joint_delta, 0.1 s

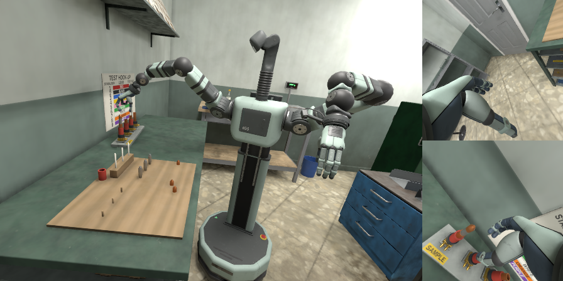R joints 139 27 -91 85 -50 -11 22, 286 -712 200, 0 1 -100, 48 -88 -1, 42, tips 12 12 105, 20 66 105, 6 67 105, -8 34 55. L joints 151 49 50 110 65 -8 -33, 504 266 243, 0 0 -100, -100 0 0, 81, tips 13 10 103, 18 -89 104, 3 -89 105, -11 -90 102. Torso joints 705. Base. Camera 1077 158 455, -87 -35 -34, -41 91 11

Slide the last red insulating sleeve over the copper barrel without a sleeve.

R470420543538531490568499t500501500i500500500m500500500r500500500 B500500500
